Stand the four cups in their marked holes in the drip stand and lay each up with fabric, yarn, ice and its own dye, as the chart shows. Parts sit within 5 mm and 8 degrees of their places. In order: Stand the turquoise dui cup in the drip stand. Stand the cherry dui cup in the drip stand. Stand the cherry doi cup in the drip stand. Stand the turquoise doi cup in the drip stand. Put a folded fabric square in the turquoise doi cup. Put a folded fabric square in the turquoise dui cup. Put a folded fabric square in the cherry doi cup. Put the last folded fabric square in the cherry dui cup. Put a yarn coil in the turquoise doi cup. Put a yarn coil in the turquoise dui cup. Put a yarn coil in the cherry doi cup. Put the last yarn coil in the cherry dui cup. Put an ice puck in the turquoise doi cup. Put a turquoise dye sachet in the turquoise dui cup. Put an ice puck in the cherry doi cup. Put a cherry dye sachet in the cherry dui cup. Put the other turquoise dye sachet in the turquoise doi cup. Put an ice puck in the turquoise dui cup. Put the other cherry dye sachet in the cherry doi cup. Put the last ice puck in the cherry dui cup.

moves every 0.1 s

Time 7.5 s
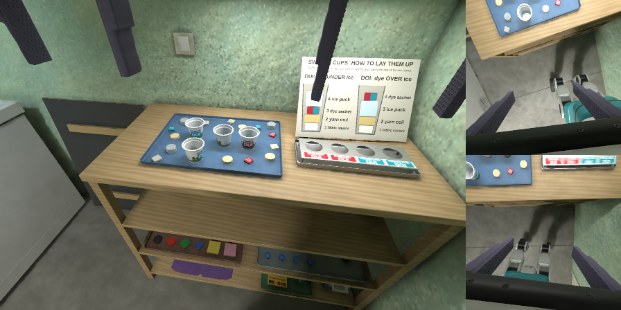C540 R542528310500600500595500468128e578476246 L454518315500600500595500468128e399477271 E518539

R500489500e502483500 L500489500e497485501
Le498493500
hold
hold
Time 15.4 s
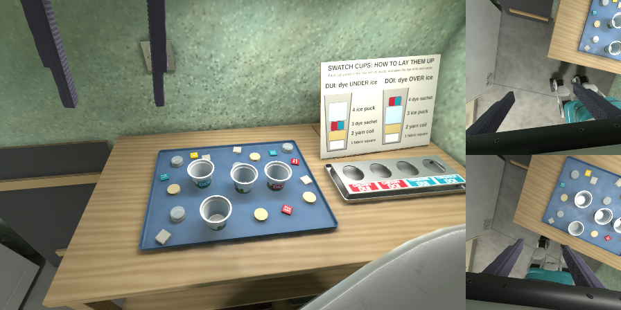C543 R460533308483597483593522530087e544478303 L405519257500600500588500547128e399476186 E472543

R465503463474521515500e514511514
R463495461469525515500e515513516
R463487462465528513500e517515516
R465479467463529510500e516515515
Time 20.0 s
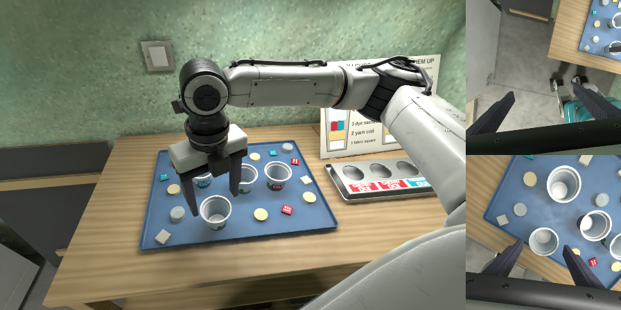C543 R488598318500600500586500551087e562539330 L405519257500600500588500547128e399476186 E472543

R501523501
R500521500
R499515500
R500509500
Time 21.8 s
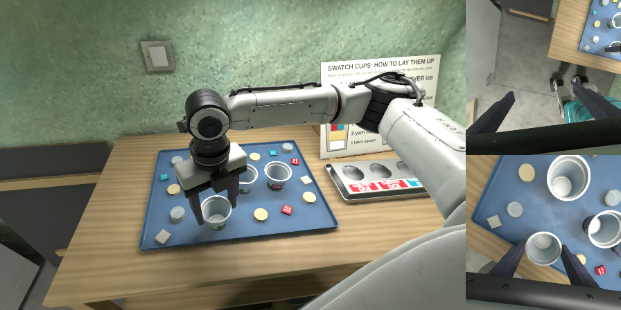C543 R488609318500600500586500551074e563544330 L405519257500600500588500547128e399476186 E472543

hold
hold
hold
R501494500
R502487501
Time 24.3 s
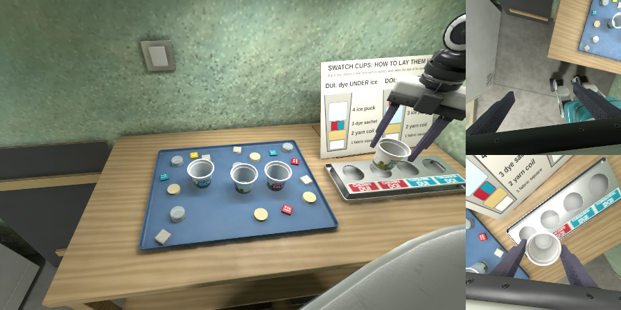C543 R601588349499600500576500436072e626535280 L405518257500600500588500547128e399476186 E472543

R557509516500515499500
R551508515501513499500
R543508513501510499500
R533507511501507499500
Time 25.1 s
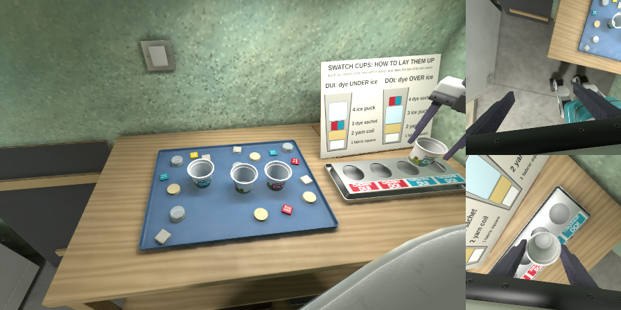C543 R631594357499600500560500420072e625535283 L405518257500600500588500547128e399476186 E472543

hold
hold
hold
hold
R499500501
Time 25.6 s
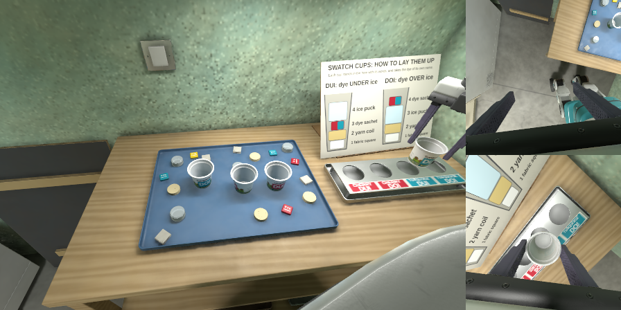C543 R631594357500600500560500420072e625535283 L405518257500600500588500547128e399476186 E472543

hold
R499500501
hold
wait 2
R499503501
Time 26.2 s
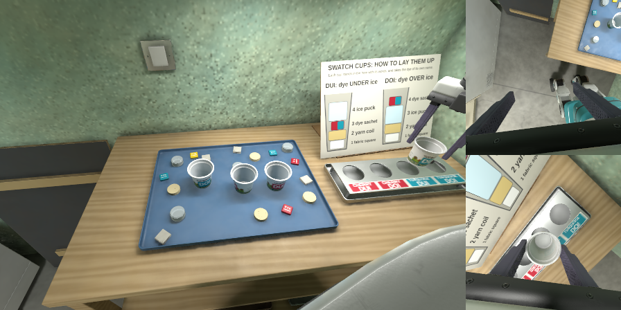C543 R631594357500600500560500420072e625535283 L405518257500600500588500547128e399476186 E472543

R498508502
R498515502
R499520502
R499522501
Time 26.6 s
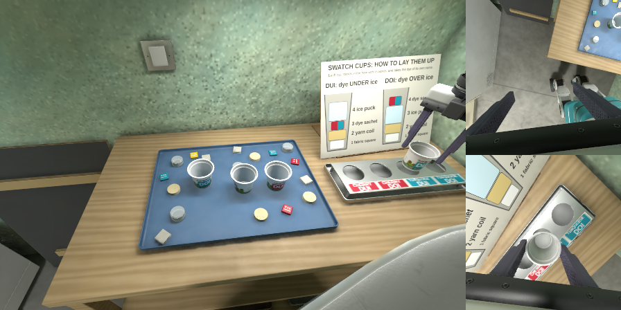C543 R630600358500600500560500420072e625535284 L405518257500600500588500547128e399476186 E472543

R499521500
R500517500
R501513500
R500510500
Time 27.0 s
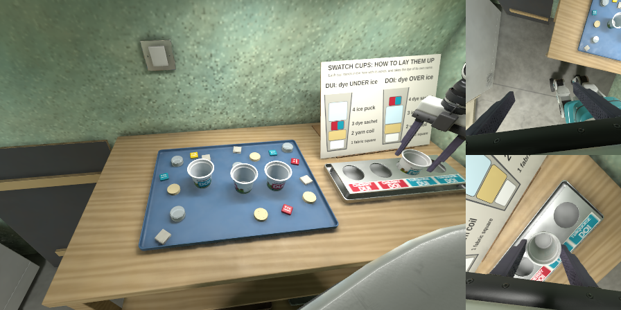C543 R630607358500600500560500420072e625535284 L405518257500600500588500547128e399476186 E472543

R500506500500500500515
hold
hold
hold
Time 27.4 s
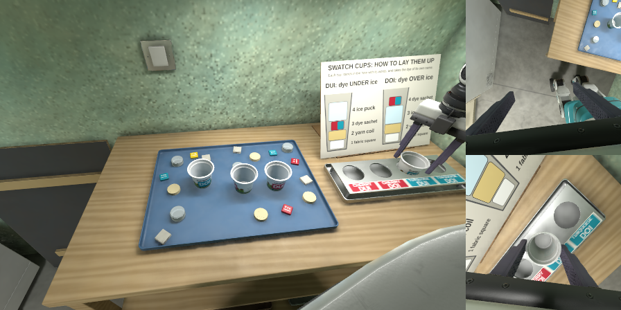C543 R630609358500600500560500420081e625535284 L405518257500600500588500547128e399476186 E472543

hold
hold
R500500500
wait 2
R500495500
R499488500
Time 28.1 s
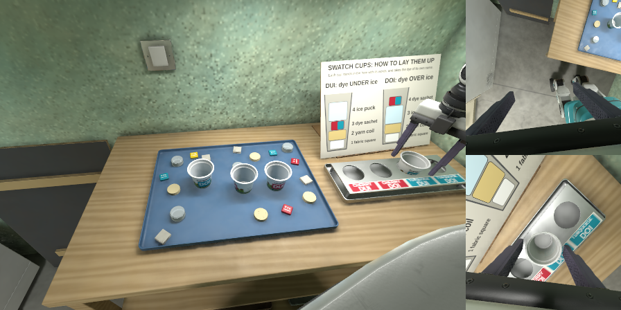C543 R630608358500600500560500420087e625535284 L405518257500600500588500547128e399476186 E472543

R494480500
R486475499500499500500
R472478497500498500500
R459484495500497500500
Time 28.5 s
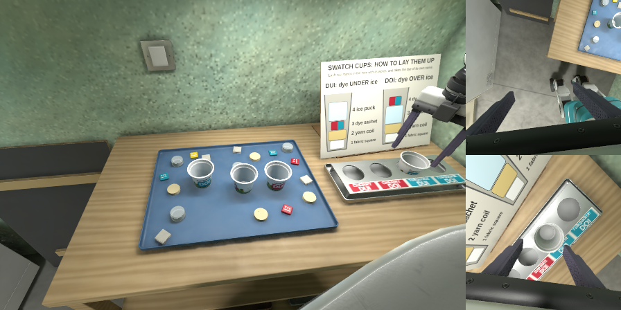C543 R623599358500600500561500421087e625535283 L405518257500600500588500547128e399476186 E472543

R451490495500497500500
R448494494500496500500
R447497494500496501500
R448498494499496501500
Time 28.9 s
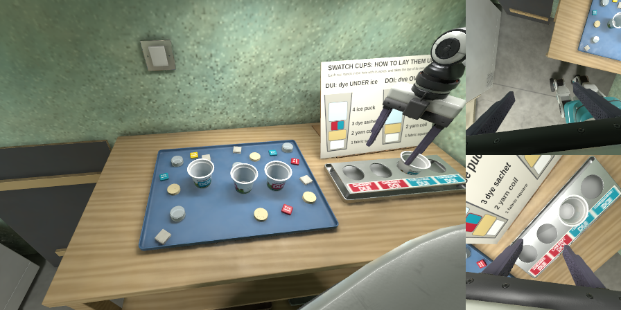C543 R604596356501600501565500424087e625534284 L405518257500600500588500547128e399476186 E472543

R448499494499495501500
R448500494500495501500
R448501494500495501500
R448501494500495501500
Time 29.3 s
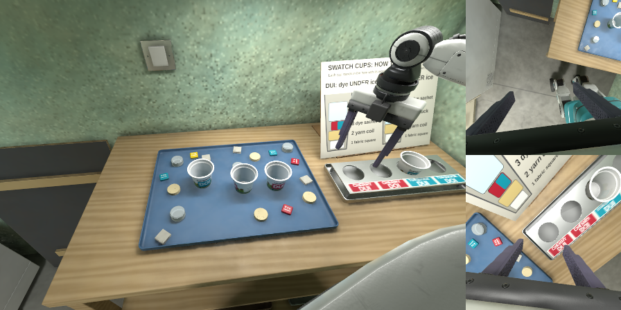C543 R578595353501600500570500429087e621535291 L405518257500600500588500547128e399476187 E472543

R448502495499495501500
R448502495499496500500e481500527 Le500499500
R448503494500496500500
R448502494501496501500
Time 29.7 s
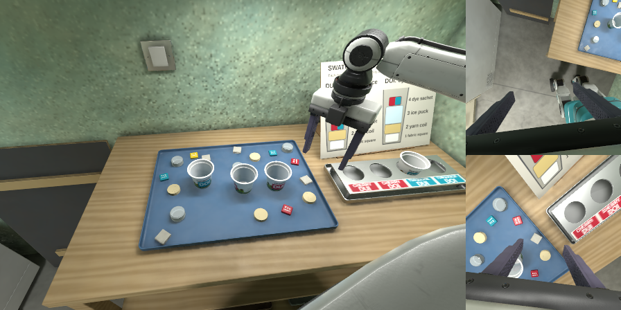C543 R556596350501600500575500434087e613536303 L405519257500600500588500547128e399476186 E472543

R450504494500496501500
R453504495500496501500
R460505496
R468505496500498501500
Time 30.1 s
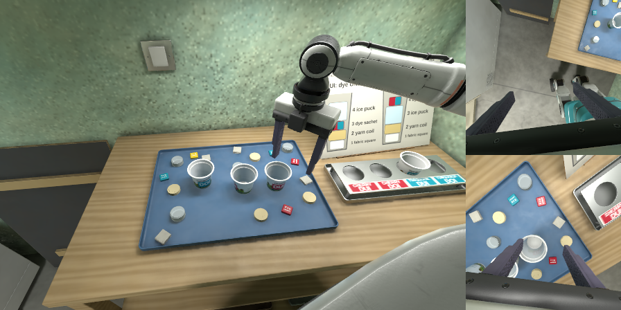C543 R536598348500600500578500438087e602538314 L405519257500600500588500547128e399476186 E472543

R479505497
R488504499
R494503500
R498501500500500500500
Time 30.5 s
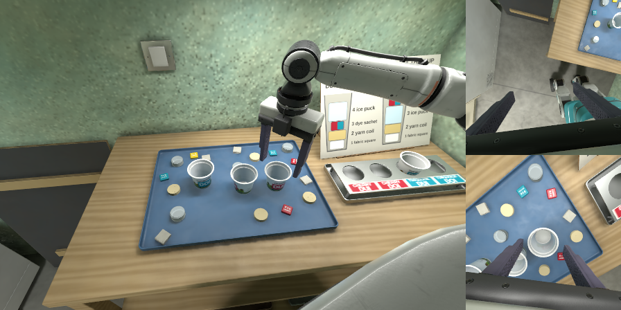C543 R529600347500600500579500439087e597538317 L405519257500600500588500547128e399476186 E472543

hold
hold
hold
hold
R500505500
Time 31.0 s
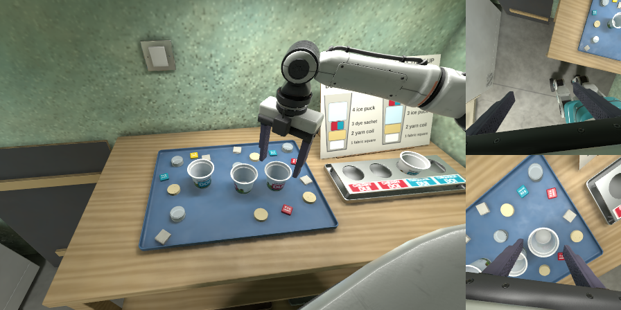C543 R529600347500600500579500439087e597538317 L405519257500600500588500547128e399476186 E472543

R501510501e500499500
R501516501
R501519501
R501517500
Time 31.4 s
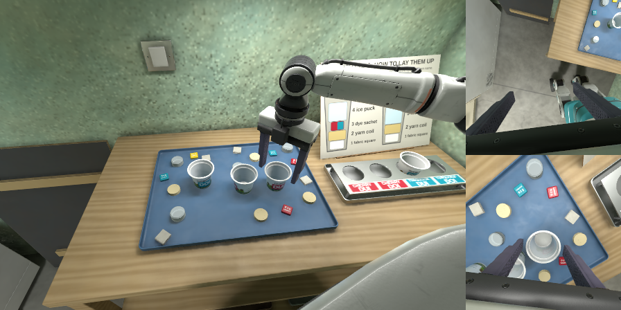C543 R529608348500600500579500439087e598539317 L405519257500600500588500547128e399476186 E472543

R500511500
hold
R500501500
R500500500500500500497
hold
R500500500500500500496
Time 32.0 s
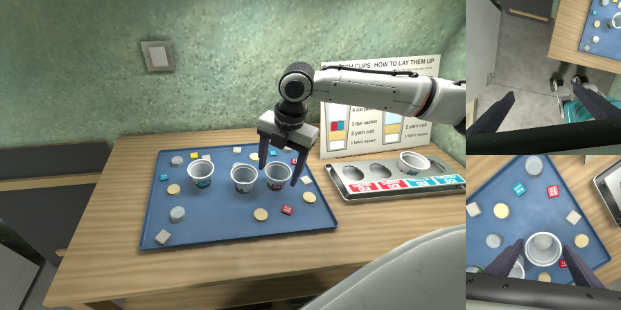C543 R529609348500600500579500439087e598540317 L405519257500600500588500547128e399476186 E472543

hold
hold
R500500500500500500497
hold
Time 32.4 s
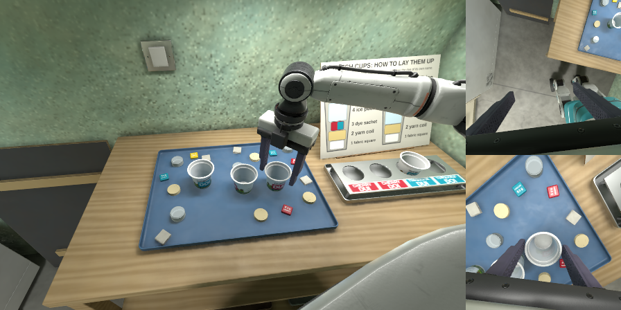C543 R529609348500600500579500439080e598540317 L405519257500600500588500547128e399476186 E472543

R500500500500500500497
hold
R500500500500500500497
hold
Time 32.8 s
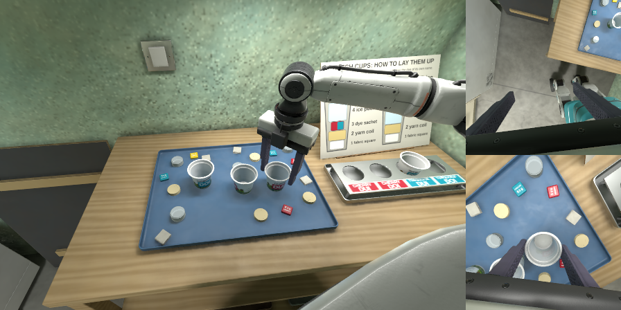C543 R529609348500600500579500439074e598540317 L405519257500600500588500547128e399476186 E472543

R500500500500500500497
hold
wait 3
R501495500
R503489500
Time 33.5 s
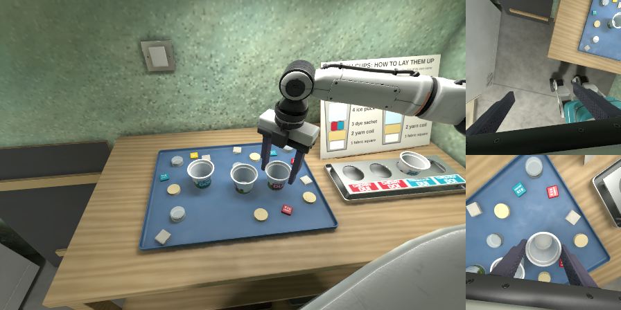C543 R530608348500600500579500439072e598540317 L405519257500600500588500547128e399476186 E472543

R510481501
R519476502
R532475504499501500500
R542477505
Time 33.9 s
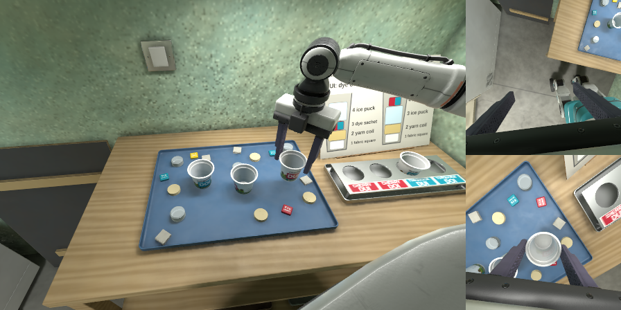C543 R540598349500600500578500438072e603538313 L405519257500600500588500547128e399476186 E472543

R547480505500502500500
R550483505
R552487505500502499500
R552490506
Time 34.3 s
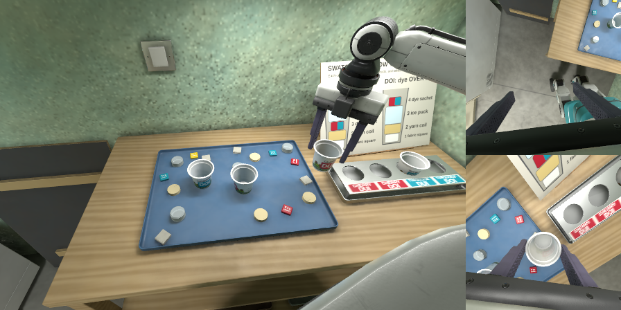C543 R562591351500600500577500436072e614536301 L405519257500600500588500547128e399476186 E472543

R551492506500502499500
R548495506
R541498504
R533500503500501500500
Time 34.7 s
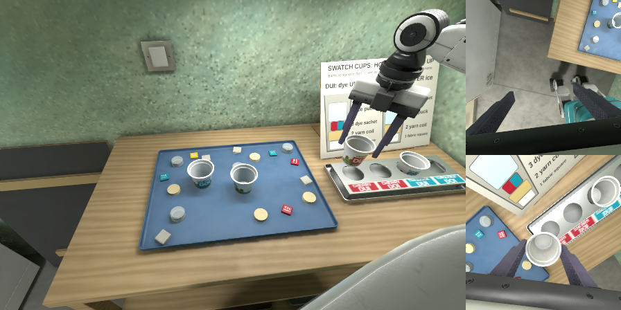C543 R582589353500600500576500435072e621535292 L405519257500600500588500547128e399476186 E472543

R522502503
R513503502
R506503501
R502501500500500499500
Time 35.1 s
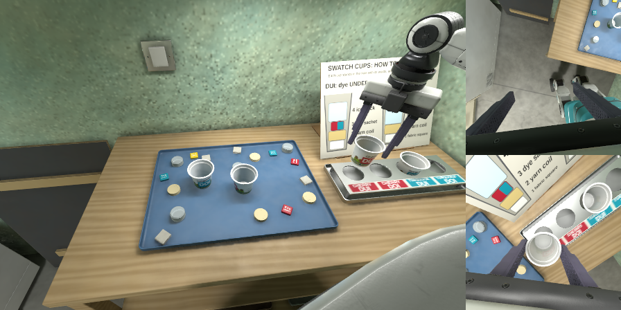C543 R587590354500600500575500434072e622535289 L405519257500600500588500547128e399476186 E472543

hold
hold
R499504500
R499510500
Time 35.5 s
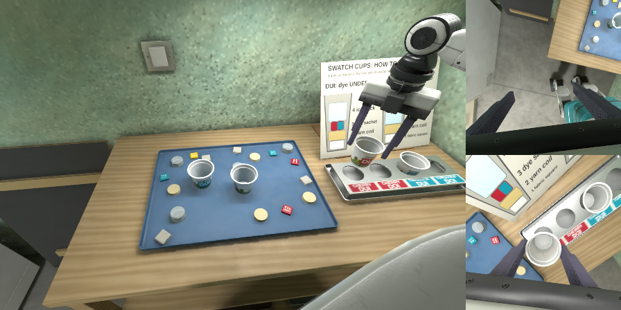C543 R587591354500600500575500434072e622535289 L405519257500600500588500547128e399476186 E472543

R500519500
R500525500
R500528500
R500526500
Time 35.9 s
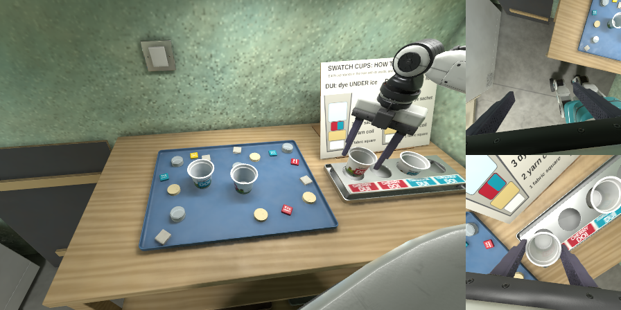C543 R586602354500600500575500434072e623535288 L405519257500600500588500547128e399476186 E472543

R500522500
R500517500
R500511500
R500507500500500500515
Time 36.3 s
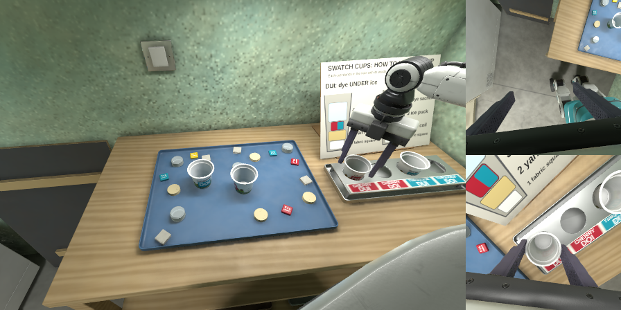C543 R587609354500600500575500434072e623536288 L405519257500600500588500547128e399476186 E472543

hold
R500501500
hold
hold
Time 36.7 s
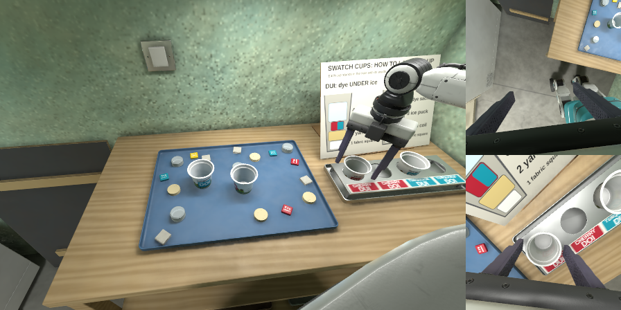C543 R587609354500600500575500434087e622536289 L405519257500600500588500547128e399476186 E472543

hold
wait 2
R500494500
R500486500
R497475500
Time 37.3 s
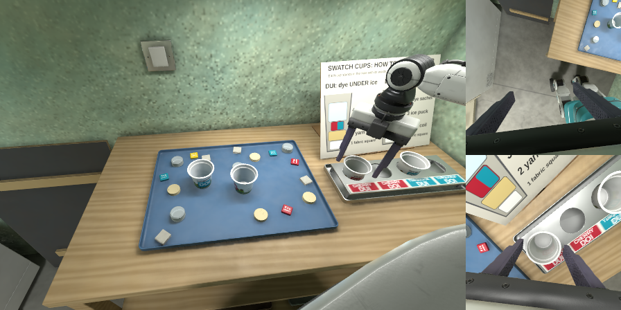C543 R587608354500600500575500434087e623535288 L405519257500600500588500547128e399476186 E472543

R492468500
R478468498
R463472496
R451482495
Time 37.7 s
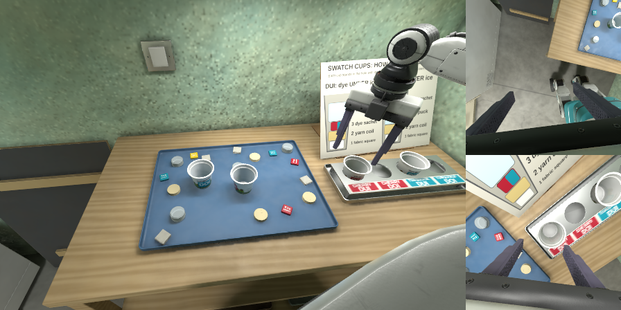C543 R577593353500600500575500434087e620536292 L405519257500600500588500547128e399476186 E472543

R446492494
R444500494e479499528 Le501500500
R444503494
R444504495500499501500
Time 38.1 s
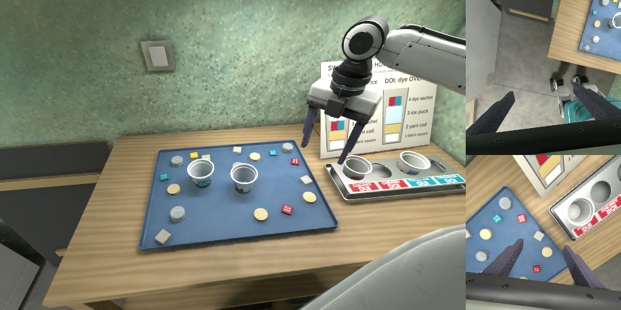C543 R553591351501600500575499434087e611535305 L405518257500600500588500547128e399476186 E472543

R444506494
R445507494
R445508494
R446509494e462501526
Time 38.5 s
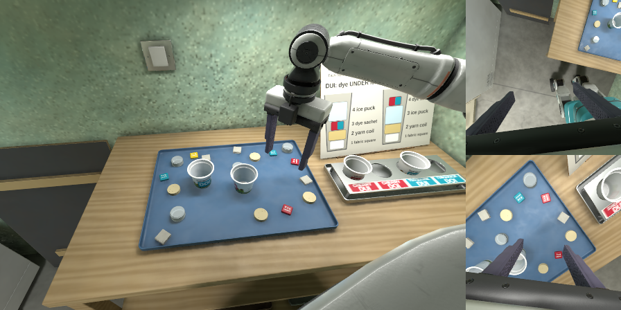C543 R529594348501600500576499435087e596537318 L405518257500600500588500547128e399476186 E472543

R448509494e463500521
R456508496
R465509497
R477508498
